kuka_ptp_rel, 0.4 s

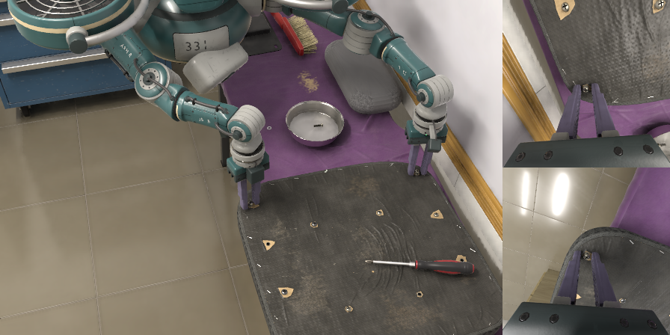R joints 75 -15 -61 37 54 -94 32, 420 36 86, 5 2 -100, -25 97 1, 18. L joints 83 46 -81 33 -97 84 -25, 425 434 87, 5 3 -100, -21 -98 -4, 18. Torso joints 412. Camera 1253 -187 1170, -64 17 -75, 25 97 1

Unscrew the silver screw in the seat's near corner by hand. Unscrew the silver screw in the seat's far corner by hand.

R: PTP_REL {A1 -2.43, A2 -0.31, A3 6.00, A4 2.05, A5 -6.74, A6 -2.05, A7 47.15}
L: PTP_REL {A1 0.24, A2 -0.24, A3 -0.73, A4 -0.25, A5 0.20, A6 0.02, A7 -47.71}
